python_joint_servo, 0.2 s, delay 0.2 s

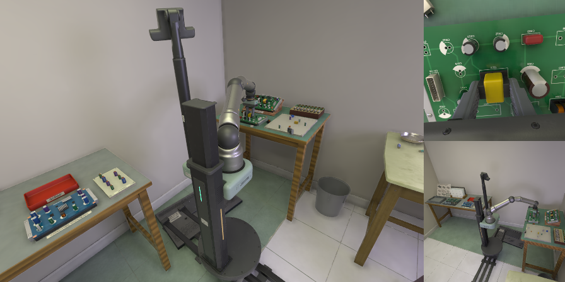R joints -31 60 -19 52 18 71 15, 680 268 39, 0 0 -100, 1 100 0, 39. Torso joints 466. Base. Camera -602 -510 607, 63 61 -47, 66 -75 -8
arm.servo_j([-0.536, 1.042, -0.335, 0.901, 0.307, 1.242, 0.265])
arm.gripper.move(0.039)
torso.move(0.466)
base.move(0.000, 0.000, 0.000)

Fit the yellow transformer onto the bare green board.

arm.servo_j([-0.537, 1.047, -0.334, 0.902, 0.306, 1.236, 0.266])
arm.gripper.move(0.049)
